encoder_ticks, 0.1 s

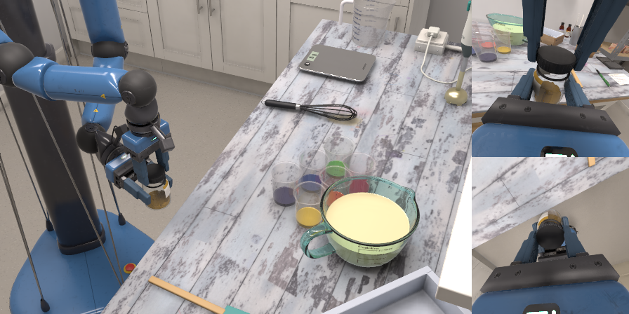R joints -47 50 49 0 -99 -162, 503 239 165, 0 0 -100, 48 -88 0, 51. L joints -20 -15 100 -79 -51 -92, 505 240 111, 84 50 -20, 51 -86 1, 59. Torso joints 818. Camera 1477 126 1020, -72 23 -65, 33 94 -4
1513,2614,2608,2049,926,207,51,1818,1874,3187,1147,1472,996,59,818

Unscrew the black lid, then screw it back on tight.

1513,2614,2597,2049,937,208,41,1819,1874,3187,1148,1472,995,49,818
